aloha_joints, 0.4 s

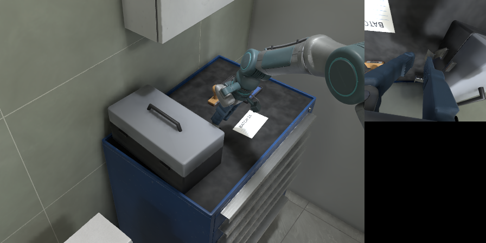R joints 23 48 78 28 42 -41, 722 -202 96, 34 21 -92, -3 98 21, 25. Torso joints 243. Camera 180 501 911, 52 -52 -68, -70 -71 0
[0.393, 0.846, 1.363, 0.492, 0.742, -0.720, 0.28, 0.243]

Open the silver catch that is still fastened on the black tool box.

[0.400, 0.893, 1.362, 0.517, 0.704, -0.759, 0.28, 0.243]
